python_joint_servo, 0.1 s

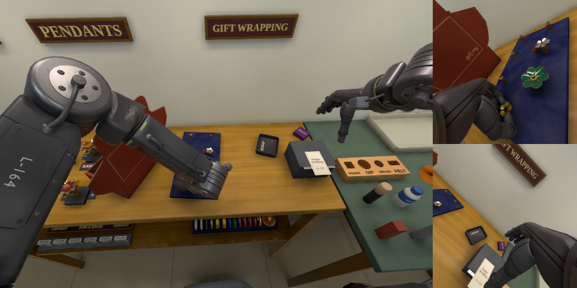R joints 144 84 -130 132 -104 72 -131, 434 -313 257, 0 0 -100, 100 0 0, 81, tips 13 -10 103, 18 89 104, 3 90 105, -11 90 102, -24 88 86. L joints 102 0 -135 109 69 -78 160, 428 44 11, 0 0 -100, -71 -71 0, 11, tips 14 -21 90, 15 -53 91, 5 -37 58, -8 -34 52, -18 -33 47. Torso joints 748. Base. Camera 131 -9 565, 65 -6 -76, -9 -100 0
right.servo_j([2.518, 1.470, -2.264, 2.297, -1.817, 1.259, -2.286])
right.gripper.move(0.081)
right.move_thumb(0.013, -0.010, 0.103)
right.move_index(0.018, 0.089, 0.104)
right.move_middle(0.003, 0.090, 0.105)
right.move_ring(-0.011, 0.090, 0.102)
right.move_little(-0.024, 0.088, 0.086)
left.servo_j([1.774, -0.007, -2.356, 1.902, 1.211, -1.354, 2.789])
left.gripper.move(0.011)
left.move_thumb(0.014, -0.021, 0.090)
left.move_index(0.015, -0.053, 0.091)
left.move_middle(0.005, -0.037, 0.058)
left.move_ring(-0.008, -0.034, 0.052)
left.move_little(-0.018, -0.033, 0.047)
torso.move(0.748)
base.move(0.000, 0.000, 0.000)

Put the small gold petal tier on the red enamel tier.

right.servo_j([2.518, 1.469, -2.265, 2.296, -1.817, 1.258, -2.285])
left.gripper.move(0.009)
left.move_thumb(0.014, -0.022, 0.090)
left.move_index(0.015, -0.050, 0.090)
left.move_ring(-0.009, -0.034, 0.051)
left.move_little(-0.017, -0.034, 0.046)
